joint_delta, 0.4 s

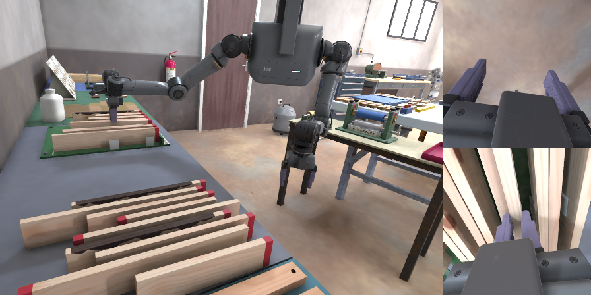R joints -1 45 59 57 75 -113 97, 114 -814 110, 1 -2 -100, 85 53 0, 17. L joints 11 -6 -23 91 -3 -104 27, 459 55 26, 0 0 -100, 0 -100 0, 94. Torso joints 542. Base. Camera 1372 -202 489, -93 -4 -35, -7 99 7

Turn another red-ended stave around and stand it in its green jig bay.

R492475515524488512509483 B500500500
